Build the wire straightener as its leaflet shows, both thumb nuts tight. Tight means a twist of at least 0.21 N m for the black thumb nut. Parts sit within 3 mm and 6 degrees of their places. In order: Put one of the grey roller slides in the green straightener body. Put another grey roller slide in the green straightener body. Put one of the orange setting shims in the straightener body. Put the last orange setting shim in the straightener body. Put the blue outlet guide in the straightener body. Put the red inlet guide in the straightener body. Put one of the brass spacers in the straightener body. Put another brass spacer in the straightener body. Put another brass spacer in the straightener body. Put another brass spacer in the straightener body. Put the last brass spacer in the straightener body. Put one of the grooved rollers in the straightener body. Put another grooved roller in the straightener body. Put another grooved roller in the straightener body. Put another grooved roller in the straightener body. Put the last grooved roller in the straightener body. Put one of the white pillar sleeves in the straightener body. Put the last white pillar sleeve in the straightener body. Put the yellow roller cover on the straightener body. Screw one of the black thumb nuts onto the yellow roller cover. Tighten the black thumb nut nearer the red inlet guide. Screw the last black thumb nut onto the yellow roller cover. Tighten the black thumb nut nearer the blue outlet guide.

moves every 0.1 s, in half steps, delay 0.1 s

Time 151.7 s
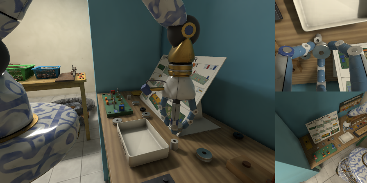C517 R524551339501600500535500594034t500476646i522512646m478513646e464433332

R439476604
R440476602
R445478595
R456482572
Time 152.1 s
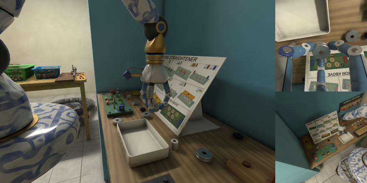C517 R510546361501600499535500594034t500476646i522512646m478513646e454429338

R473488546
R486494524
hold
hold
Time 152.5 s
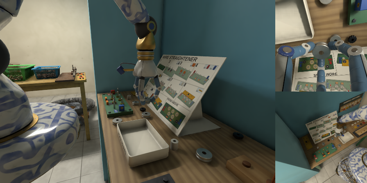C517 R507545367500600500535500594034t500476646i522512646m478513646e451428340

hold
Ri489492495m512492495 B500502500
B500508500
B500517499
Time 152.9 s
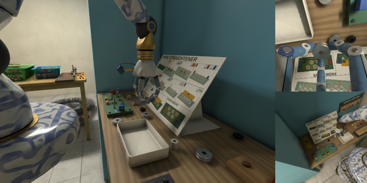C517 R506545368500600500535500594034t500476646i522512646m478513646e451428341

B500526499
B500533499
B500538499
B500544499
